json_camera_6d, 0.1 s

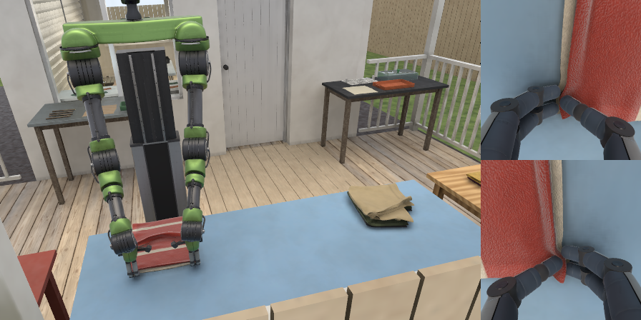R -436 459 1428, 2 87 49, 24 47 -85, 0, tips 0 -7 141, 12 9 144, -12 11 144. L -195 427 1471, 2 87 50, -24 -48 85, 0, tips 0 8 142, 12 -9 145, -12 -9 145. Base. Camera 1857, -4 -89 -45
{"right": {"position": [-0.436, 0.459, 1.428], "rotation": [0.972, -0.135, 0.194, 0.235, 0.475, -0.848], "gripper": 0.000, "thumb": [0.000, -0.007, 0.141], "index": [0.012, 0.009, 0.144], "middle": [-0.012, 0.011, 0.144]}, "left": {"position": [-0.195, 0.427, 1.471], "rotation": [-0.971, 0.137, -0.194, -0.236, -0.479, 0.845], "gripper": 0.000, "thumb": [0.000, 0.008, 0.142], "index": [0.012, -0.009, 0.145], "middle": [-0.012, -0.009, 0.145]}, "base": [0.000, 0.000, 0.000]}

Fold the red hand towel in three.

{"right": {"position": [-0.438, 0.450, 1.427], "rotation": [0.970, -0.138, 0.202, 0.243, 0.444, -0.862], "gripper": 0.000, "thumb": [0.000, 0.008, 0.133], "index": [0.012, -0.004, 0.138], "middle": [-0.012, -0.003, 0.138]}, "left": {"position": [-0.195, 0.418, 1.470], "rotation": [-0.971, 0.137, -0.194, -0.235, -0.442, 0.866], "gripper": 0.000, "thumb": [0.000, -0.009, 0.133], "index": [0.012, 0.006, 0.138], "middle": [-0.012, 0.006, 0.138]}, "base": [0.000, 0.000, 0.000]}
